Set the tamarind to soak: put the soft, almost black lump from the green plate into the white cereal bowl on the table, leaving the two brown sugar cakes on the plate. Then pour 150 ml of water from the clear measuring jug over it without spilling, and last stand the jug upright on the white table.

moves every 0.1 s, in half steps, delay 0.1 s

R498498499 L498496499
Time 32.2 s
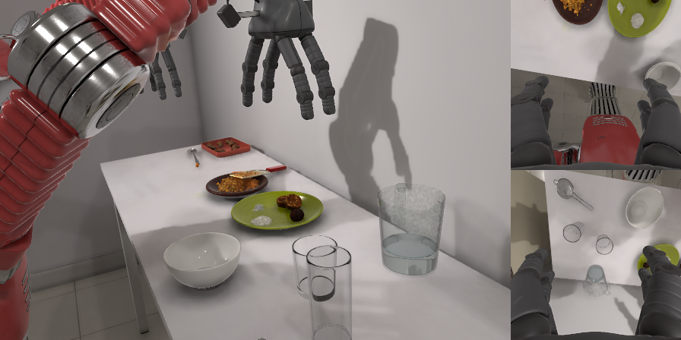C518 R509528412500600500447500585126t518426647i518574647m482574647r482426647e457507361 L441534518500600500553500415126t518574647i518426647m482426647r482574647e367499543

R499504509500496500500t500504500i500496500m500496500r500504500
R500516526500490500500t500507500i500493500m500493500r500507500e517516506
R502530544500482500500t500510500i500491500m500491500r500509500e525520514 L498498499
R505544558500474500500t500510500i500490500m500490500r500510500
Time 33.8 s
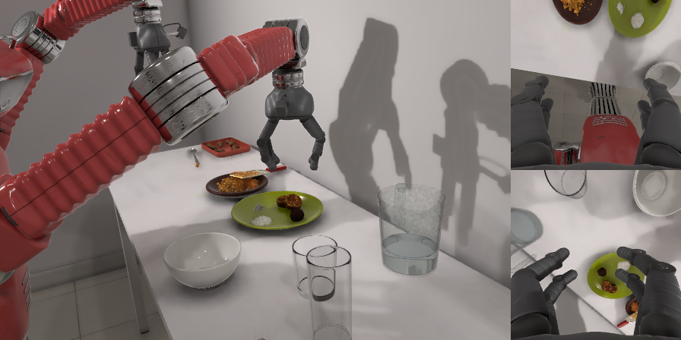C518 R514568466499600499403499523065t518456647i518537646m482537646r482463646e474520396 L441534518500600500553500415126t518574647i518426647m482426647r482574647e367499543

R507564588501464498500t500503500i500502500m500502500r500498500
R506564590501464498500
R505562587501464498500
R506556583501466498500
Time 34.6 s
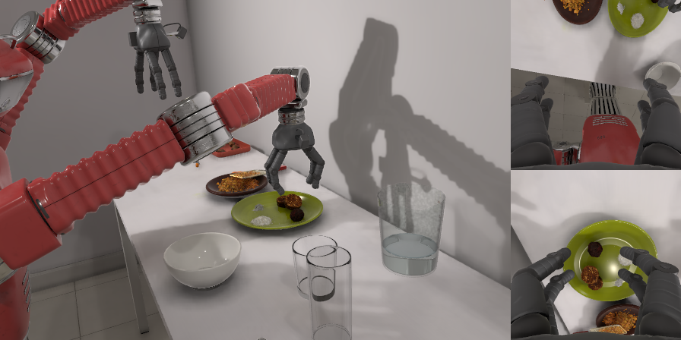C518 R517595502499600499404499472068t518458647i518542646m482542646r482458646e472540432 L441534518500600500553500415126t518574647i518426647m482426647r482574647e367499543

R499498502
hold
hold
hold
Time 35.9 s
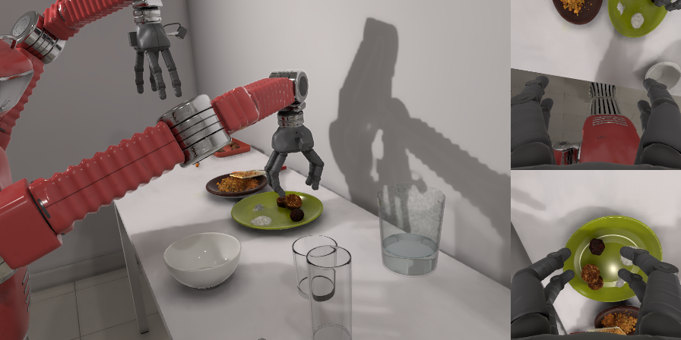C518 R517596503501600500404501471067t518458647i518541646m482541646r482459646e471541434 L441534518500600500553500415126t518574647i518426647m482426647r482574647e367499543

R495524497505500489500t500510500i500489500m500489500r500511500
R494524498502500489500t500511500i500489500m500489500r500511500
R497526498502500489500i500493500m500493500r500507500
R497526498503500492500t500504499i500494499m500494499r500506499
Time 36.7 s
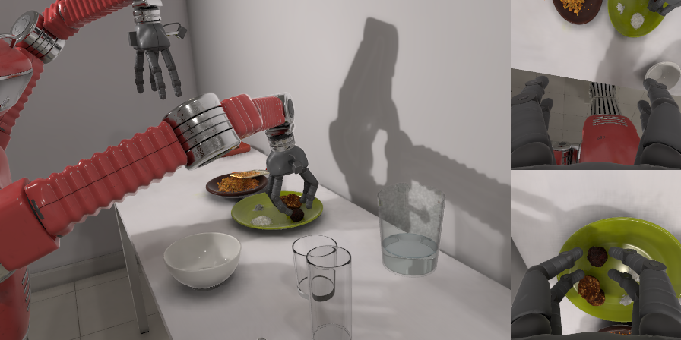C518 R516608502514599504405515471033t518476646i518525646m482525646r482475646e476539425 L441534518500600500553500415126t518574647i518426647m482426647r482574647e367499543

R500522500t500501500i500499500m500499500r500501500
R498512499t500502500i500497500m500497500r500503500
Rt500498501i500503501m500503501r500497501
hold
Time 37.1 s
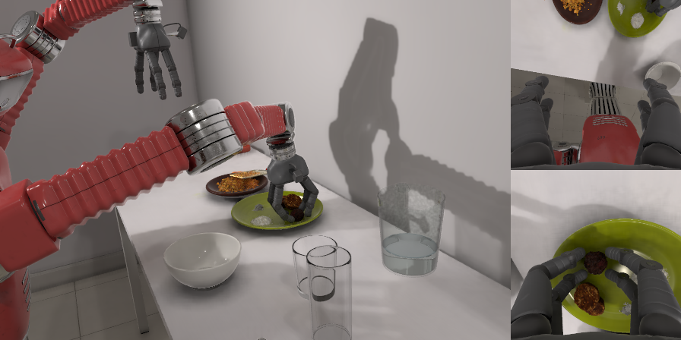C518 R517613502514599504405515471026t518479646i518521646m482521646r482479646e476542425 L441534518500600500553500415126t518574647i518426647m482426647r482574647e367499543

Rt500501501i500500501m500500501r500500501
Rt500505500i500495500m500495500r500505500
Rt500506500i500491500m500491500r500509500
Rt500506500i500495500m500495500r500505500
Rt500506500i500495500m500495500r500505500
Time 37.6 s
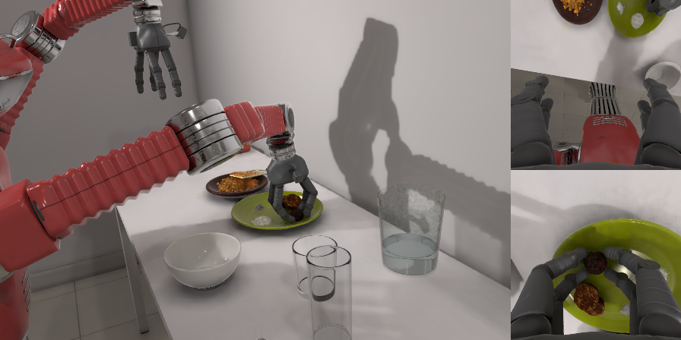C518 R516613502514599504405515471023t518481647i518519647m482519647r482481647e476542425 L441534518500600500553500415126t518574647i518426647m482426647r482574647e367499543

Rt500503499i500497499m500497499r500503499
Rt500506497i500491497m500491497r500509497
Rt500509496i500487495m500487495r500513495
Ri500487495m500487495r500513495
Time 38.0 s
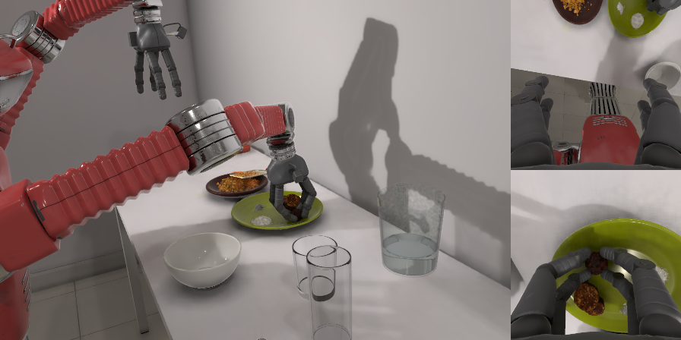C518 R517613502514599504405515471009t518487646i518513646m482513646r482487646e476542425 L441534518500600500553500415126t518574647i518426647m482426647r482574647e367499543

hold
R500498500t500505498
Ri500493497
R498498499r500508497
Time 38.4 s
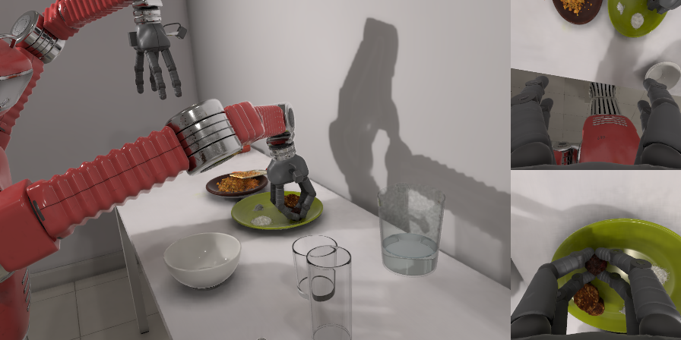C518 R517613502514599504405515471000t518491644i518507644m482508644r482492644e476542425 L441534518500600500553500415126t518574647i518426647m482426647r482574647e367499543

Rm500492497
Rt500504499i500494498r500507498
Rm500493498
Rr500506498
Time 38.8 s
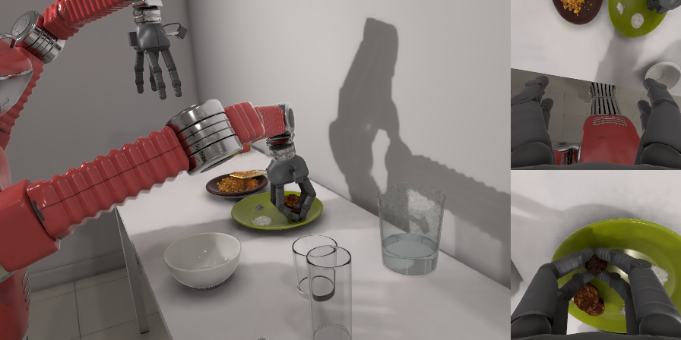C518 R517613502514599504405515471000t518491645i518507644m482508645r482492645e476542425 L441534518500600500553500415126t518574647i518426647m482426647r482574647e367499543

Rt500503499i500496498m500495498r500505498
Rt500502500i500498500m500497499r500503499
Rt500501500i500499500m500498499r500501499
Rt500500501i500500501m500499500r500501500
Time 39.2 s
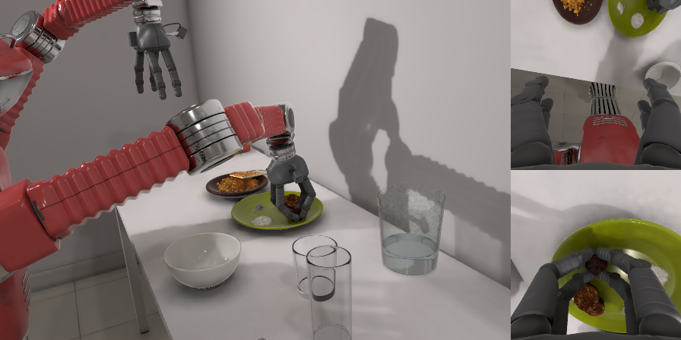C518 R517613502514599504405515471000t519491645i518508645m482508645r482492645e476542425 L441534518500600500553500415126t518574647i518426647m482426647r482574647e367499543

Rr500500501
R498496499i500500501m500500501
R498484499
R500468500
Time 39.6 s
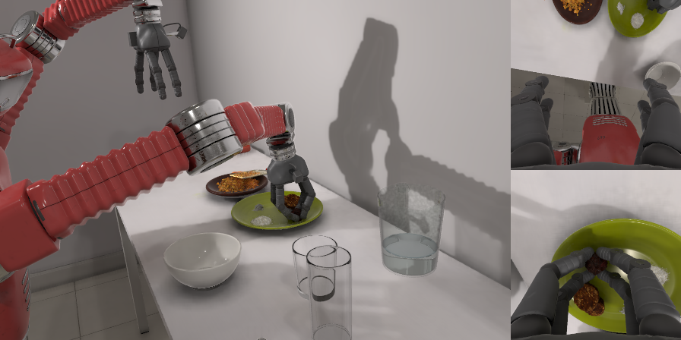C518 R517613502514599504405515471002t519491646i518509646m482509646r482491646e476542425 L441534518500600500553500415126t518574647i518426647m482426647r482574647e367499543

R502452501497500508500
R500444500495500516500
R500450500494500520500
R500460500495500518500
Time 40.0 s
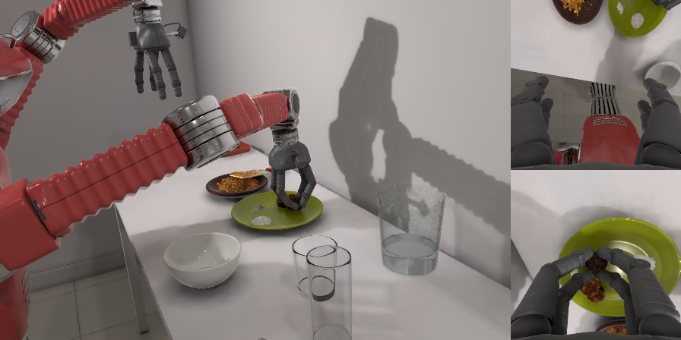C518 R517605502509600503405509471002t519491646i518509647m482509646r482491646e475541427 L441534518500600500553500415126t518574647i518426647m482426647r482574647e367499543

R500476500495500511500
hold
hold
hold
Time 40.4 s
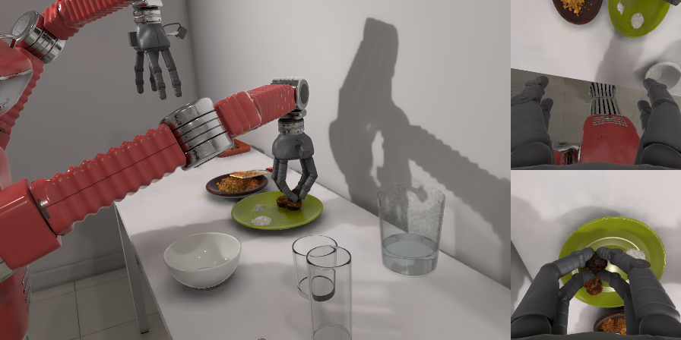C518 R517600503500600500404500471002t519491646i518509647m482509646r482491646e472542434 L441534518500600500553500415126t518574647i518426647m482426647r482574647e367499543

R488488485500494500500
R477478473500486500500
R467468459502480501500
R458464451502476501500
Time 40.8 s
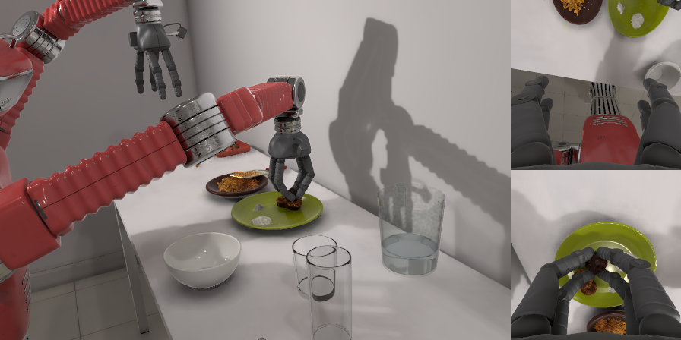C518 R515598500500600500406500467002t519491646i518509647m482509646r482491646e474540429 L441534518500600500553500415126t518574647i518426647m482426647r482574647e367499543

R450460441500470500500
R444456435500466500500
R438462426500464500500e507462409
R438474424499466502500e502470408
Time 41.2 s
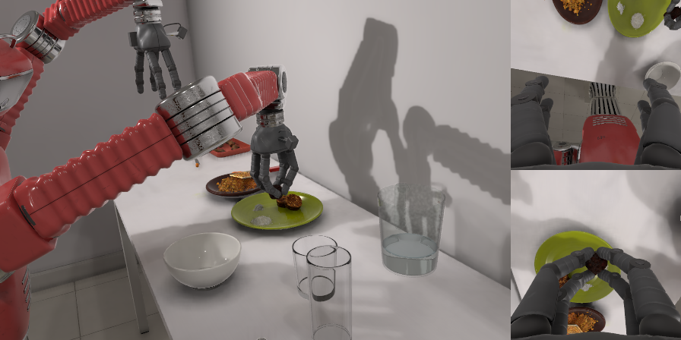C518 R505591489500600500415501448002t519491646i518509647m482509646r482491646e477531411 L441534518500600500553500415126t518574647i518426647m482426647r482574647e367499543

R436486422499464502500
R434492421499464502500
R434498421499464502500
R434498421499464502500
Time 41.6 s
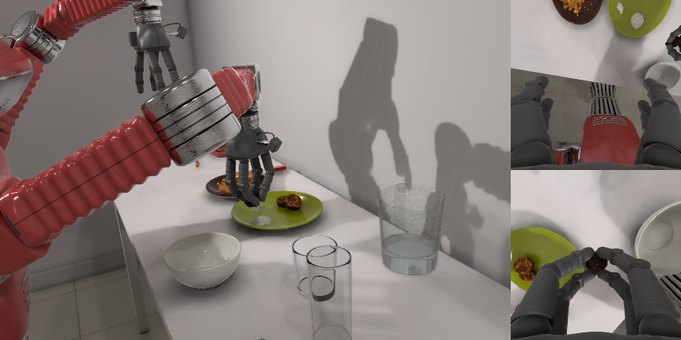C518 R490588471500600501433501426002t519491646i518509647m482509646r482491646e477527392 L441534518500600500553500415126t518574647i518426647m482426647r482574647e367499543

R433504423499464502500
R433508420497464501500e491508422
R437514425499466502500e489510429
R440514430499468502500
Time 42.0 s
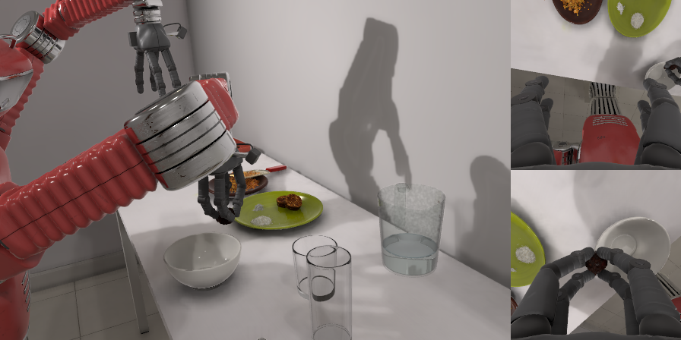C518 R478589457500600500451501413002t519491646i518509647m482509646r482491646e476528375 L441534518500600500553500415126t518574647i518426647m482426647r482574647e367499543

R448514440500474500500
R459512449500478500500
R475504472499486502500
R490500489
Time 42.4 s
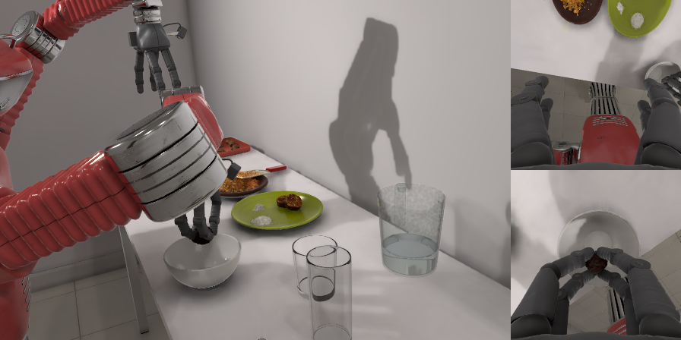C518 R467593444500600501471501404002t519491646i518509647m482509646r482491646e474532362 L441534518500600500553500415126t518574647i518426647m482426647r482574647e367499543

hold
hold
R500516500
R499536502
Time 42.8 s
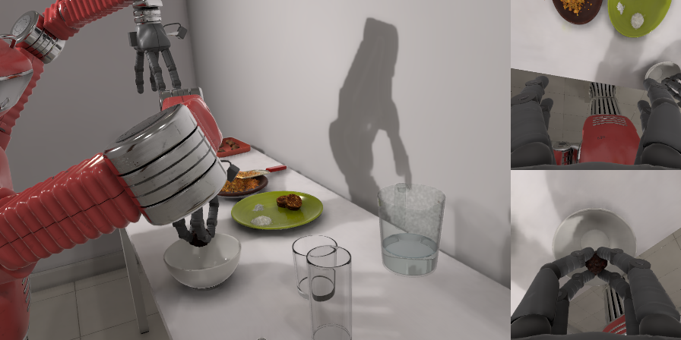C518 R467593443500600500472500404002t519491646i518509647m482509646r482491646e474532361 L441534518500600500553500415126t518574647i518426647m482426647r482574647e367499543

R499550502
R498554499e507516507
R498552499
R498546499
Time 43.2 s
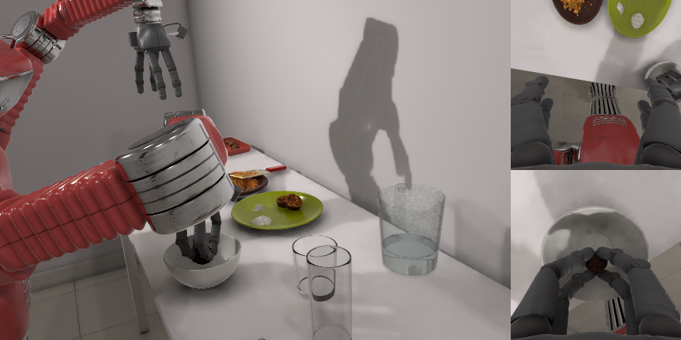C518 R467604443499600500471500404002t519491646i518509647m482509646r482491646e476536362 L441534518500600500553500415126t518574647i518426647m482426647r482574647e367499543

R498536499
R498526499
R498512499
hold
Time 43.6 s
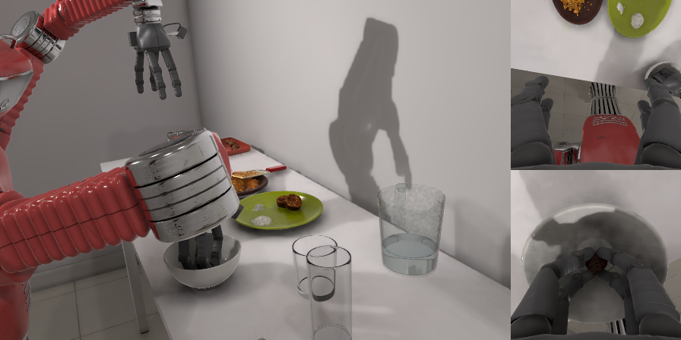C518 R467611444500600500471500404002t519491646i518509647m482509646r482491646e477539363 L441534518500600500553500415126t518574647i518426647m482426647r482574647e367499543

hold
hold
Rt500497500i500503500m500503500r500497500
Rt500491500i500509500m500509500r500491500
Rt500488500i500513500m500513500r500487500
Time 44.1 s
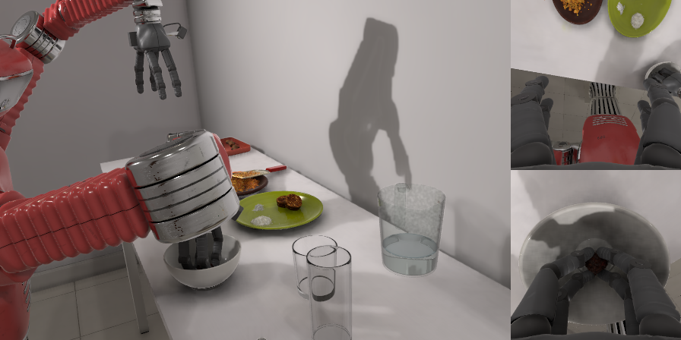C518 R467611443500600500471500404004t519490646i518510647m482510646r482491646e477539363 L441534518500600500553500415126t518574647i518426647m482426647r482574647e367499543

Rt500490500i500511500
hold
Rr500497500
hold
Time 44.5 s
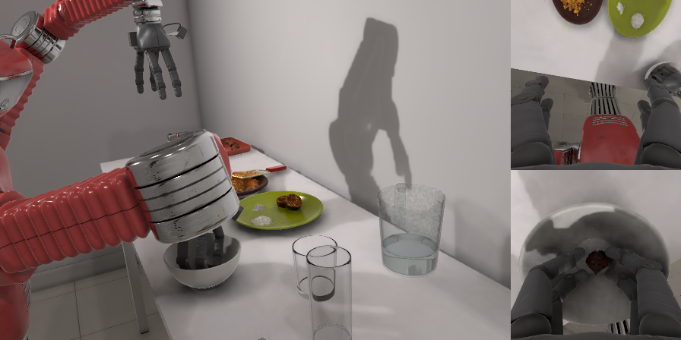C518 R467611443500600500471500404028t519478646i518522647m482522646r482478646e477539363 L441534518500600500553500415126t518574647i518426647m482426647r482574647e367499543

hold
R500496500
R500494500
hold
R498494499
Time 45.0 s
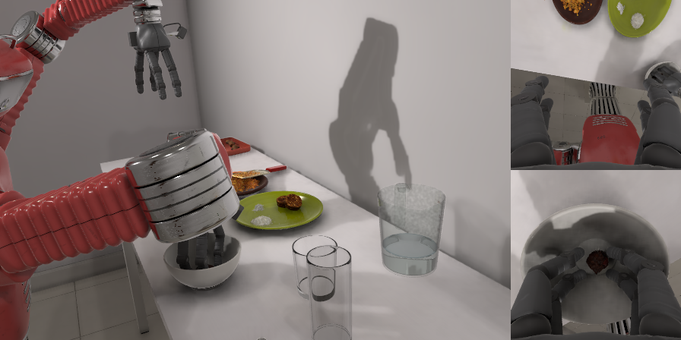C518 R467611444500600500471500404030t519477646i518523647m482523647r482477646e477539363 L441534518500600500553500415126t518574647i518426647m482426647r482574647e367499543

hold
hold
hold
R498482499t500498500i500502500m500502500r500498500
R498468499
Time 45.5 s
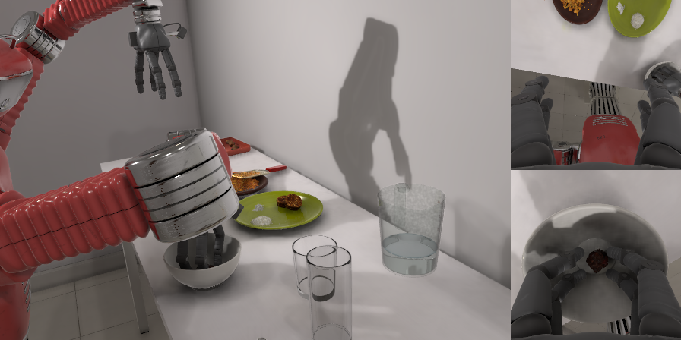C518 R467611444500600500471500404030t519477646i518523647m482523647r482477646e477539363 L441534518500600500553500415126t518574647i518426647m482426647r482574647e367499543

R498452499m500502500
R498440499e489474495
R506426499499496497500e486468496
R516420501499492497500t500498500i500502500m500502500r500498500e487470501
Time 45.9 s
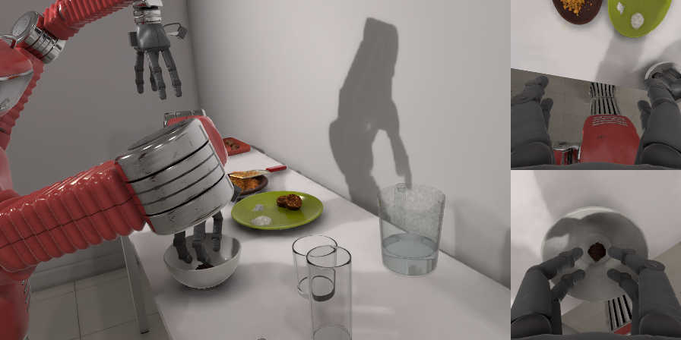C518 R467602443500600500471500404033t518475646i518525647m482525647r482475646e476536362 L441534518500600500553500415126t518574647i518426647m482426647r482574647e367499543

R539418499499484494500t500495500i500505500m500505500r500495500e489478498
R559420498499476494500t500492500i500509500m500508500r500491500e493484500
R572424497498468492500t500490500i500511500m500511500r500489500e494486501
R578426498499466490500t500489500i500511500m500511500r500489500
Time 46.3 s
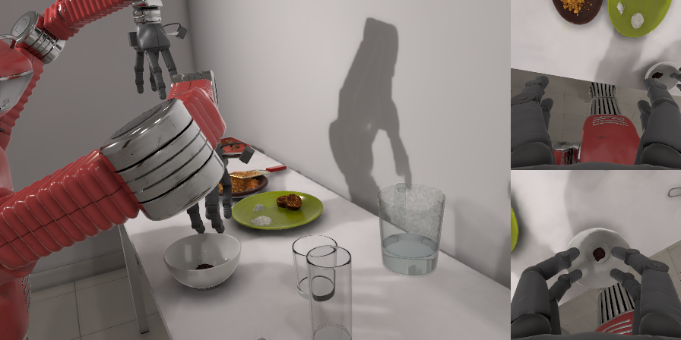C518 R476584443503600500485500401046t518469647i518531647m482531647r482469646e473531361 L441534518500600500553500415126t518574647i518426647m482426647r482574647e367499543

R582428499500466488500t500489500i500511500m500512500r500489500
R583436497499466490500t500489500i500511500m500512500r500489500
R589450496499464490500t500489500i500512500m500512500r500488500
R596464496500464488500t500489500i500512500m500511500r500488500
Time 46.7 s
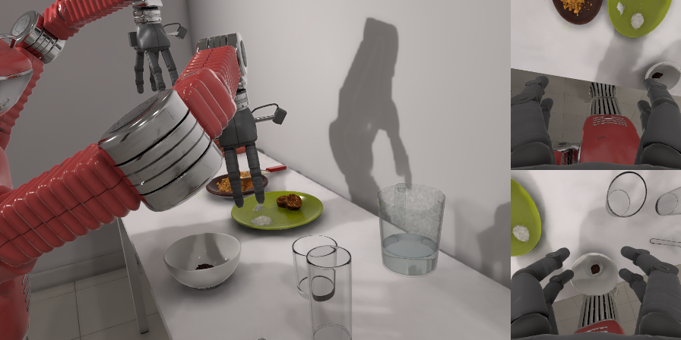C518 R491572443509600501506501400071t519456647i518543647m482543647r482457647e473529363 L441534518500600500553500415126t518574647i518426647m482426647r482574647e367499543

R603480496502464489500t500489500i500512500m500511500r500488500e505504510
R605492497502466489500t500489500i500511500m500511500r500489500
R605496497503466488500t500489500i500511500m500511500r500489500
R604498498505466489500t500490500i500511500m500511500r500489500
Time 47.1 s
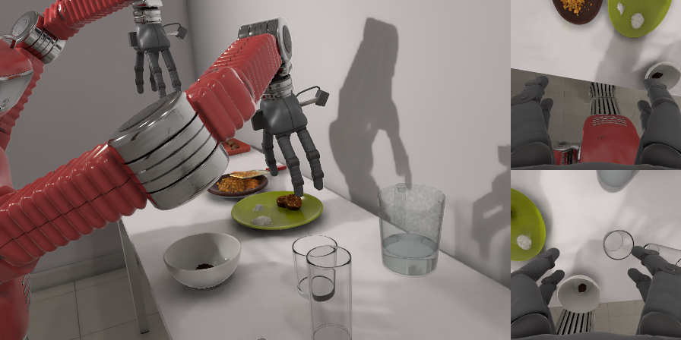C518 R515568442515599506534500406103t519440647i518559647m482559647r482441647e474530366 L441534518500600500553500415126t518574647i518426647m482426647r482574647e367499543

R603500496505466489500t500488500i500511500m500511500r500489500
R605502497505466489500t500491500i500509500m500509500r500491500
R605504497505466492500
R603506496505466492500t500499500i500502500m500502500r500498500
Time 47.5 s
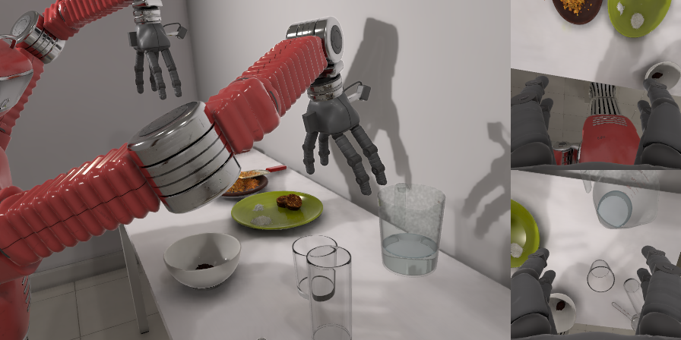C518 R537568442519597513556500417126t519426647i518573647m482573647r482427647e477533371 L441534518500600500553500415126t518574647i518426647m482426647r482574647e367499543

R595506497505468492500
R585506498505472492500
R570504498504478493500
R559502498504482493500
